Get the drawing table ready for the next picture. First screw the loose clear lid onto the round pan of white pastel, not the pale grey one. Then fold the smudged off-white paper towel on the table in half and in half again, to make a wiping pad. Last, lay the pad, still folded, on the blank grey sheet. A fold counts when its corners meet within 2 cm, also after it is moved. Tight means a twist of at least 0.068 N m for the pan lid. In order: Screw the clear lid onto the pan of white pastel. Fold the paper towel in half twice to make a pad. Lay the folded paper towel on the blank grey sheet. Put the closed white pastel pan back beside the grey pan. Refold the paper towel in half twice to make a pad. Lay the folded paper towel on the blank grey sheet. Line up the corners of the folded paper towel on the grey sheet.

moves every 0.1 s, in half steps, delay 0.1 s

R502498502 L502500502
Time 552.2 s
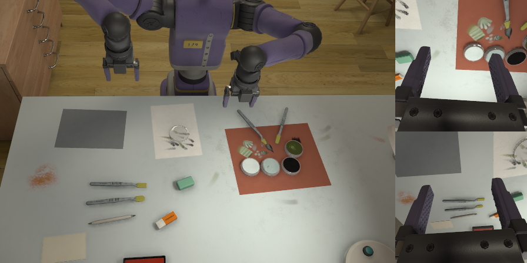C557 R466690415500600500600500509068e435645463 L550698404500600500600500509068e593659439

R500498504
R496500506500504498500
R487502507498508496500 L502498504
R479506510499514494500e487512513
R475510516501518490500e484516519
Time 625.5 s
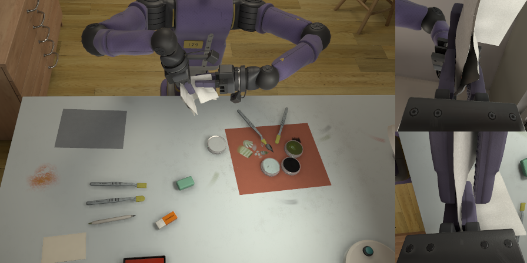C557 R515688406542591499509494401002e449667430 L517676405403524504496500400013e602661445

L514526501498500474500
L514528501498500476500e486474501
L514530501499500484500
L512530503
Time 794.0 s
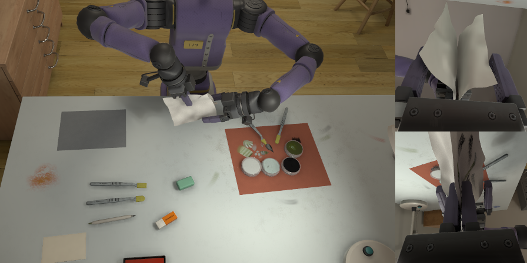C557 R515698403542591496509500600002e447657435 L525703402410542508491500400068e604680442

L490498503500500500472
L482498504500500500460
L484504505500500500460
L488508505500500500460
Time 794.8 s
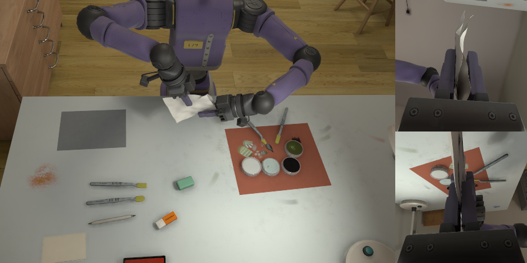C557 R515698403542591496509500600002e447657435 L522707402410542508491500400016e602682441

L505510510524488496500
L502500518547478496500
L500496520557474495500
L500494518559472495500
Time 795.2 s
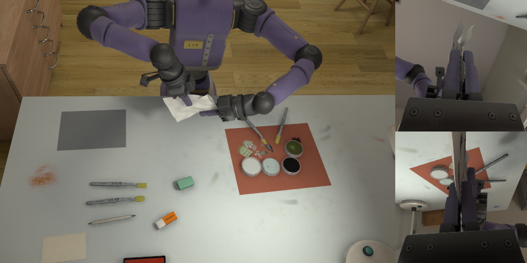C557 R515698403542591496509500600002e447657435 L523709405410542508505530405003e604681442

L498492520559472495500
L498492520559474495500
L496490518559474495500
L497490516559472495500
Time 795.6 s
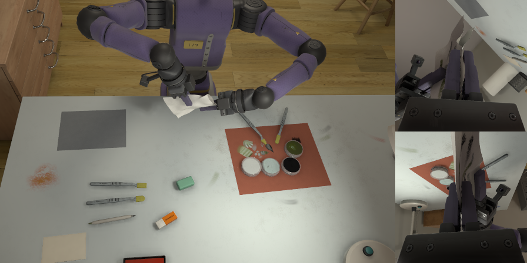C557 R515698403542591496509500600002e447657435 L523707409410542508525568431003e605676444

L497488516557472495500e496468498
Re504504494 L495488514553476494500e490460497
L497492508532486497500e492474497
hold
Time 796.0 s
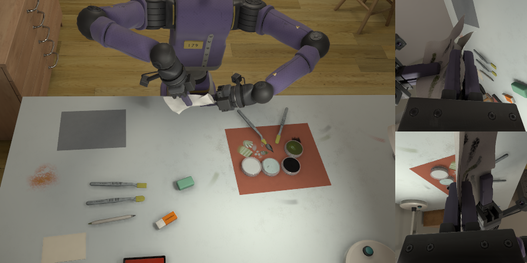C557 R514698403542591496509500600002e447657435 L522705411410542508537586465003e604669444

L500500504502500500500
hold
L500498502498502500500
L500502498476510502500
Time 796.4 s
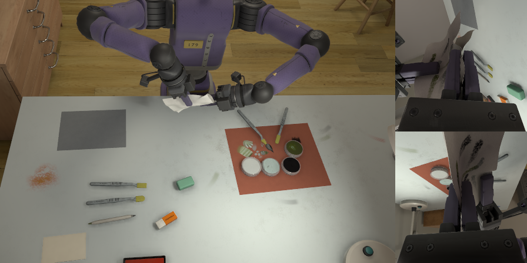C557 R515698403542591496509500600002e447657435 L522705411410542509537586465003e604669444

L503508492449522506500
L505510488437530505500
L505510488435530504500
L503508486435530506500
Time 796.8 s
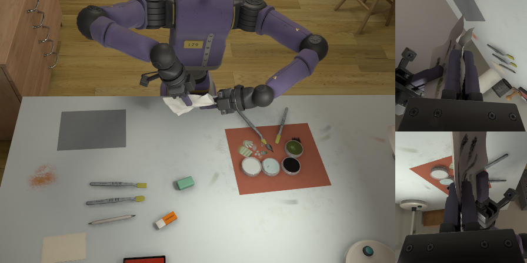C557 R515698403542591496509500600002e447657435 L523707408410542508523563426003e604674443

L501506486435530506500
L501506484435530504500
L499504484435530504500
L499500484435530506500
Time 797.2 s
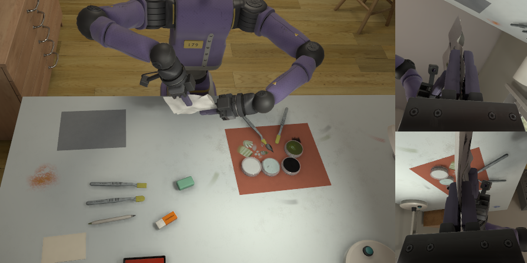C557 R515698403542591496509500600002e447657435 L523709404410543509500519402003e603679442

L499498484433530506500
L497498484433530506500
L497496484435530506500
L495494484435530504500
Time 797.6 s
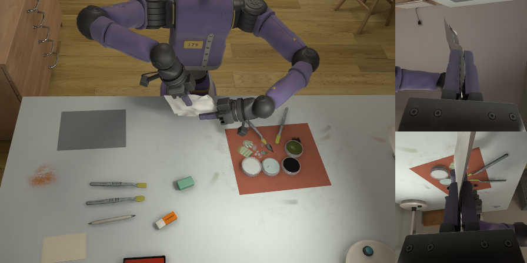C557 R515698403542590496509500600002e447657435 L523709400410542509477469408003e600684440

L495492486435528504500
L495490488435530506500
L495488490435530506500
L493486489435530506500
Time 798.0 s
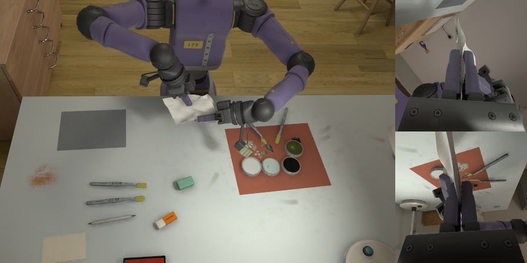C557 R515698403542590496509500600002e447657435 L521707396410543508461429442003e598686438

L493486489435530506500
L493486491435530506500
L492484495435530506500
L492484497435530506500
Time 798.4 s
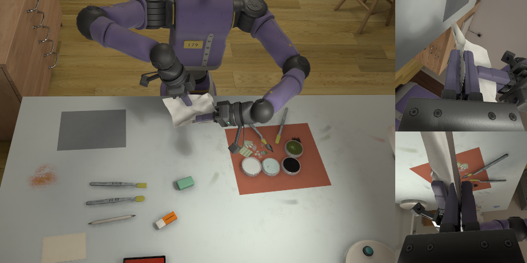C557 R514698403542590496509500600002e447657435 L520704393410542509457410493003e595688436

L492482497435530506500
L494482499435530506500
L494484501437528507500
L496490504457518504500
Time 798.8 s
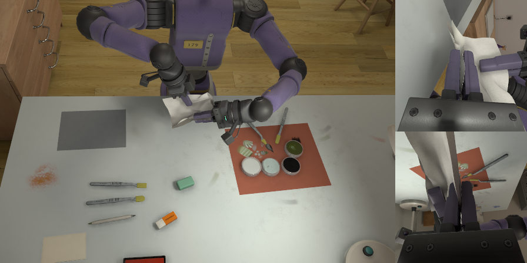C557 R514698403542590496509500600002e447657435 L518700392410542508466418546003e592689435

L498494504484508501500
hold
hold
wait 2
L502498504
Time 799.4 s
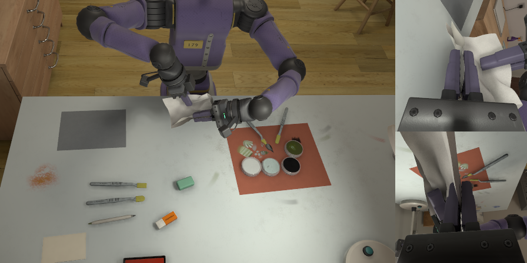C557 R514698403542591496509500600002e447657435 L518700392410543508468422553003e592689435

L504498504
hold
hold
L504504504526488498500
L508512505552476496500
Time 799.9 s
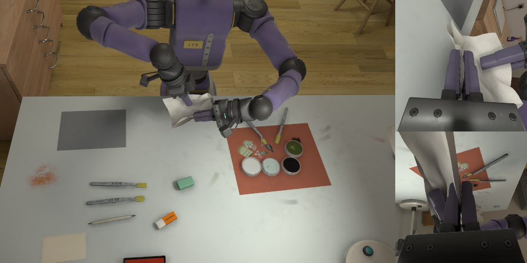C557 R515698403542590496509500600002e447657435 L518700393410542508467420550003e593689435

L510512505559472495500e506492501
L509512507561470493500e506490501
L507512509561470493500e506494503
L507512511561472495500e504496502
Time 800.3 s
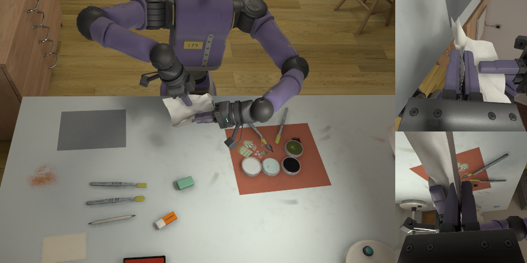C557 R515698403542590496509500600002e447657435 L520703393410542508457409501003e595687436

L507512513561472495500
L507512513559472495500
L507510515559472495500
L507508517561472495500
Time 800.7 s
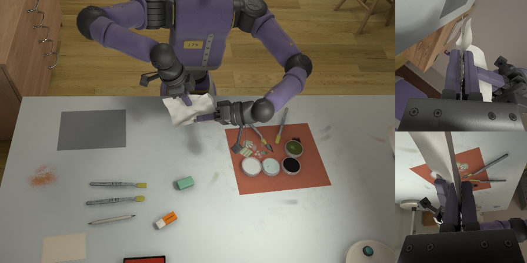C557 R514698403542591496509500600002e447657435 L521706395410542508460422451003e598686438

L507508517561472493500
L506506519561472493500
L504506518561472495500
L504504518561472495500
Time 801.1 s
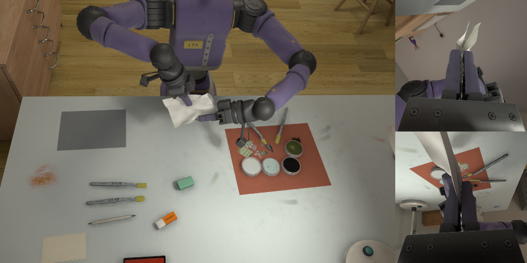C557 R515698403542591496509500600002e447657435 L523708399410542508472457414003e600684440

L504502520561472495500
L502500520557474495531
L503498512534484497500
L505494506510496499540
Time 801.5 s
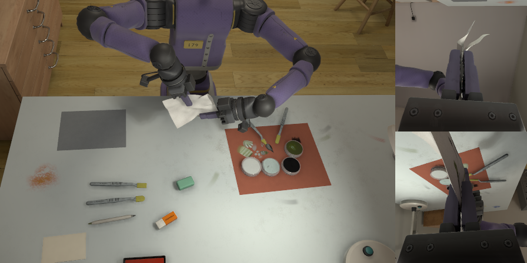C557 R515698403542591496509500600002e447657435 L523709402410542508491498400007e603682441

L514484503500500500540
L518476502500500500539
L512482501
hold
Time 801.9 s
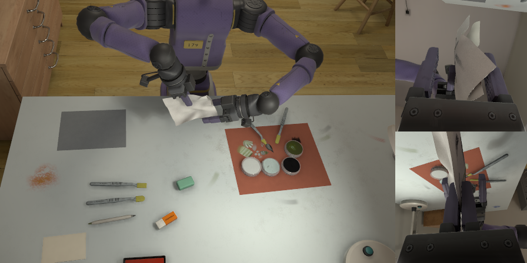C557 R515698403542591496509500600002e447657435 L526706402410542508492500400065e604680443

L500498502
hold
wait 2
L486492499500500500472
L474488496500500500460
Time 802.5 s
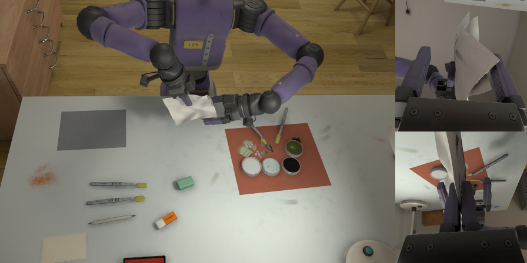C557 R515698403542591496509500600002e447657435 L526705402410542508491500400068e603680442

L478494502500500500460
L487502509500500500460
L495502510498500500462
L499502508
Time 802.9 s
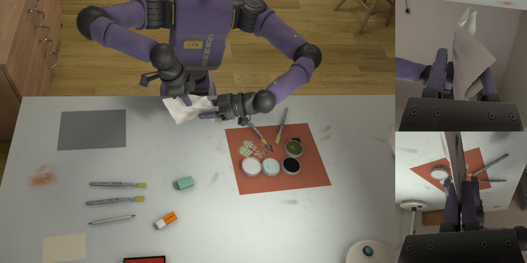C557 R514698403542591496509500600002e447657435 L522704402410542508491500400016e602679441

hold
R500500502500500500514 L500502504
R500498502 L500500502
R500494504500500500529
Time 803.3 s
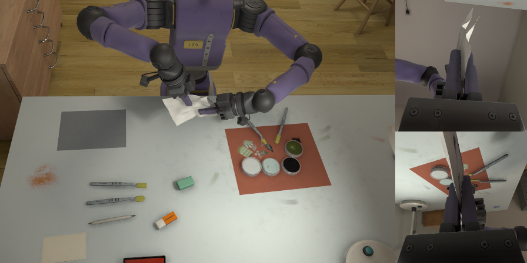C557 R515698403542591496509500600014e447657435 L522705402410542508491500400002e602680441

R506488503
R514480501 L500498504
R528472498
R541466495
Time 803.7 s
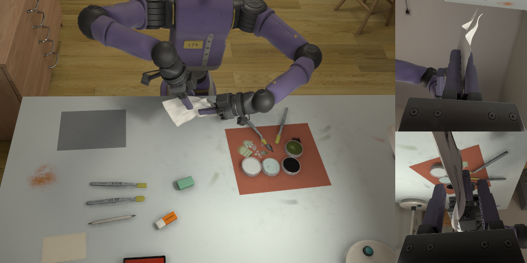C557 R517695403542591496509500600036e450655434 L522705402410542508491500400002e602679441

R542468498
R538476499
R522488502498500500497
R506496503
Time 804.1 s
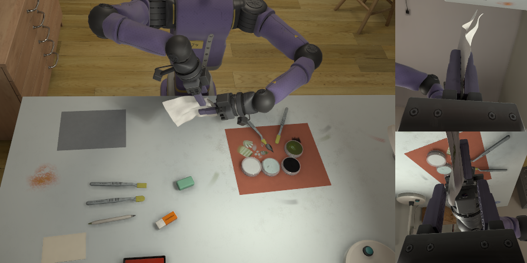C557 R525689402542591496509500600036e457652432 L522705402410542508491500400002e602679441

R498498502500500498500
hold
hold
hold
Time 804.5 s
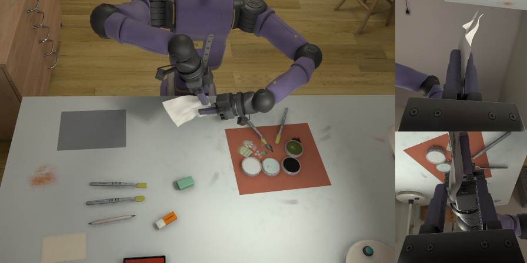C557 R526689402543590496509500600033e457652432 L522705402410542508491500400002e602679441

R500500504
R500500502500500500481
R498500496
R499500494500500500467 L500500502
hold
R500498502
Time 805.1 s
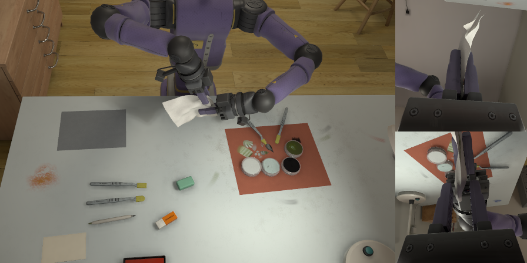C557 R525689400543590496509500600005e457652431 L522705402410542508491500400002e602680441

hold
R500498504 L500498504500500500528
L500498500
L504496494500500500540
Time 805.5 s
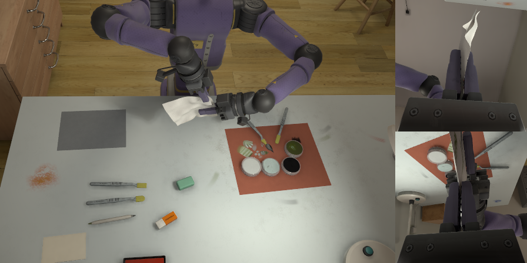C557 R526689401542590496509500600002e457652431 L522705402410542508491500400005e602680441

L513492491500500500540
L523484488500500498540
L543472488499500484528
L557462489497500470500
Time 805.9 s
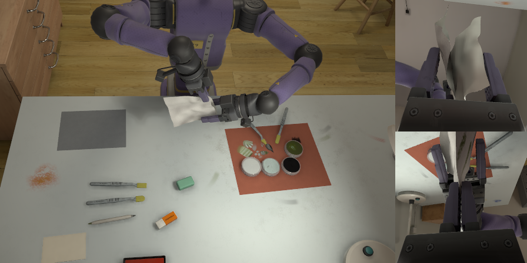C557 R526689401543590496509500600002e457652431 L526702399411544508491500400062e603677442

L557460491497500466500
L549466494497500464500
L534478497497500464500
L520488500497500464500
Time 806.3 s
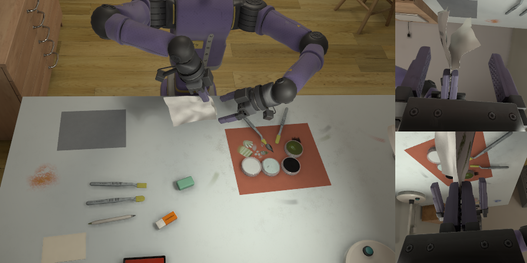C557 R526689401543590496509500600002e457652431 L538695397425566507491500400068e602666443

L510494501495500463500e471458489
R498498504 L504496502495500465500
L502496504498500478500
hold
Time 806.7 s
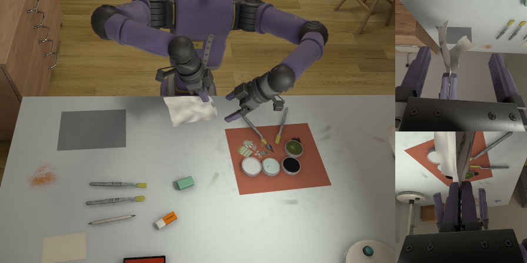C557 R525689401543590496509500600002e457652431 L541693397445583504491500400068e597658442

hold
hold
hold
L498500502
L496500504
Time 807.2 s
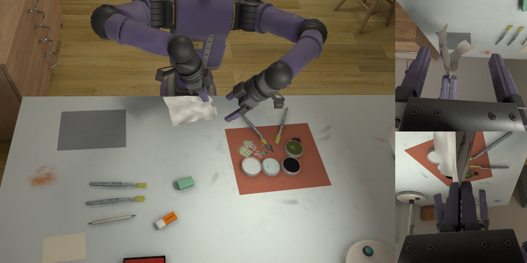C557 R525689401543590496509500600002e457652431 L541694397446584505491500400068e597658442

hold
hold
hold
R500500502 L496502496477514514482
L491504491453526528466
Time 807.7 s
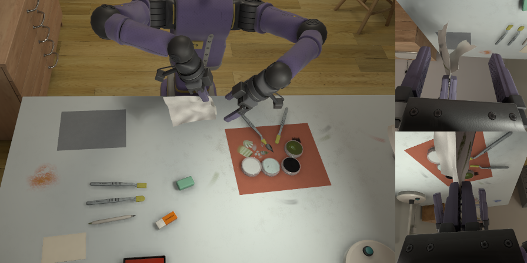C557 R525689401543590496509500600002e457652431 L540694397444583503490497401068e599660443

L491506491449534534500
L489506493449538536473
L487506493449540534500
L484508495451540528500
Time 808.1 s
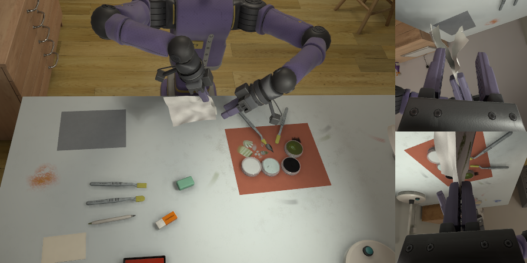C557 R526689401543590496509500600002e457652431 L538695394424564492470455416030e605671445

L478510498462534523500
L472514502475526516500
L470516503487514507500
L470516503496504502486
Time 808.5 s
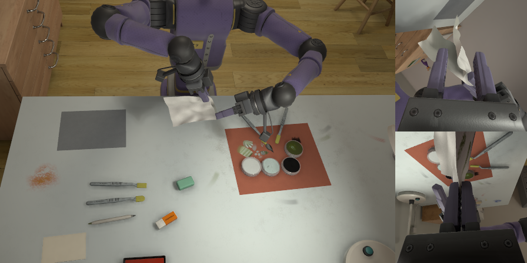C557 R526689401542590496509500600002e457652431 L533698393414550497462431438030e604678442

L476510504
L486506505500500500470
L492504503
hold
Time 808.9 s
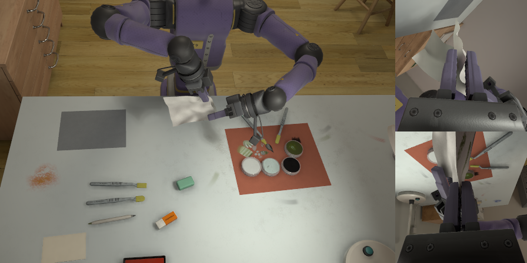C557 R525689401543590496509500600002e457652431 L528701393413550497462430439002e602679441

L498500504
L498500504504498500500
L498506504524494502500
L497512506544488504500
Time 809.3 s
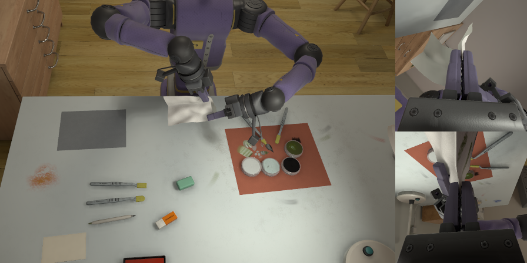C557 R525689401542590496509500600002e457652431 L528701393413550498463433436002e601679440

L499516508554484507500
L501518510555484509500
L501518510551486510500
L501516508541488512500
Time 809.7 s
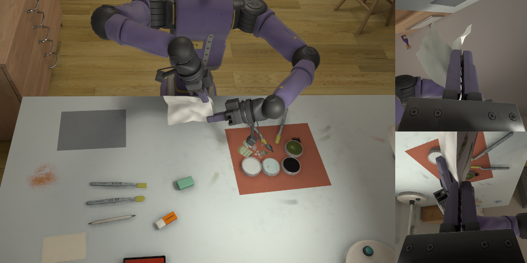C557 R525689400542591496509500600002e457652431 L528704395410543508475462411002e600682440

L502512504524492506500
hold
hold
hold
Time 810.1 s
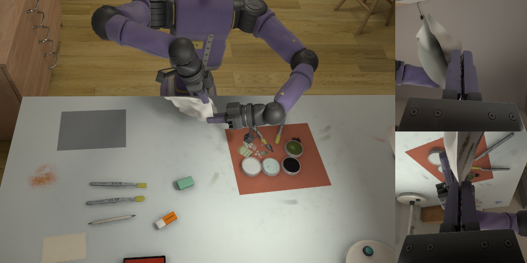C557 R526690400542591496509500600002e457652431 L528705395408537510480475405002e600684440

hold
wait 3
L500498504
L497490508500500498520
L500490504499498494500
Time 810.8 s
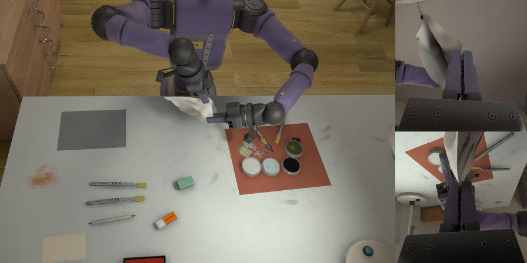C557 R526690400542591496509500600002e457652431 L528705396408537510480475405002e601683440

L506494501497496488528
L520488500502492476500
R500500502 L532478501507486466511
L540472503513484463500
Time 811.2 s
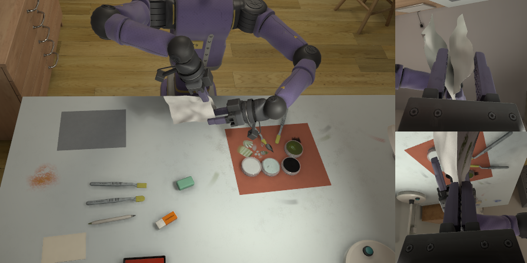C557 R525689401543590496509500600002e457652431 L531702395413550506481479404037e602676441

L542468508517484463510
L533470509519486464500
L525474508517488461510e476446496
L514482505509492463500
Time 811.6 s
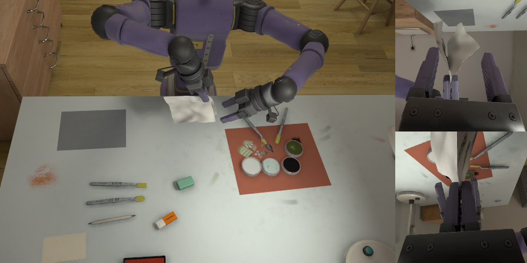C557 R526689401543590496509500600002e457652431 L539696396430571505489496401057e601663443

L504490504501498466500
L500496504500500480500
hold
hold
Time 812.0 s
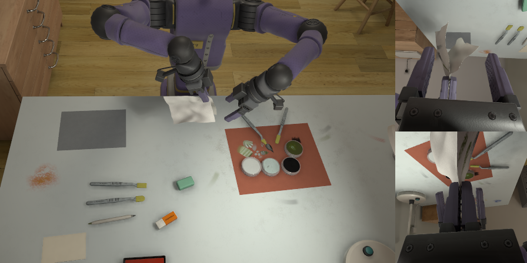C557 R525689401543590496509500600002e457652431 L541695397446584505491500400060e597658442

hold
L500498502
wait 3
L473494510500500518500
L446492517503500538496
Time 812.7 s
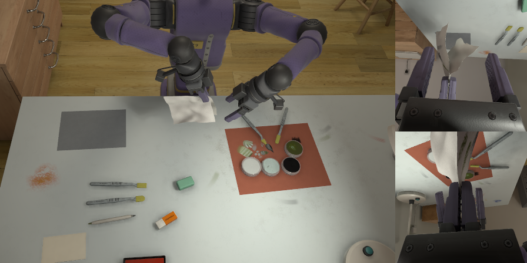C557 R526689401543590496509500600002e457652431 L540694397444582505491500400060e598659442

L440500517504500547500
L443510513504500549481
L449516512504500551500
L459518511504500549471
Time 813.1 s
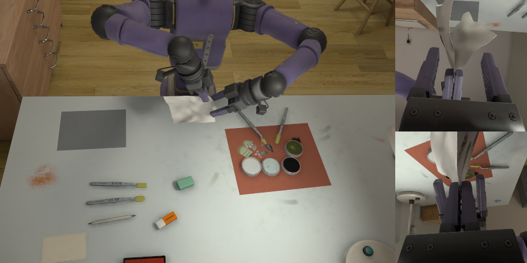C557 R526689401543590496509500600002e457652431 L527695399419558507491500400040e601670441

L473514510501500530500
L487510509501500510490
L495510508500500500494
L500510504500500500494
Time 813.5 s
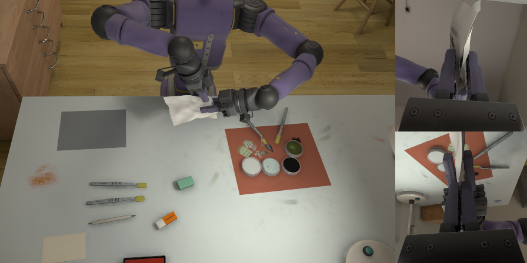C557 R526689401543590496509500600002e457652431 L522699401410542508491500400013e601676440

L502508502500500500492
R500498502500500500518 L502504502500500500492
L502502502500500500495
L500500502
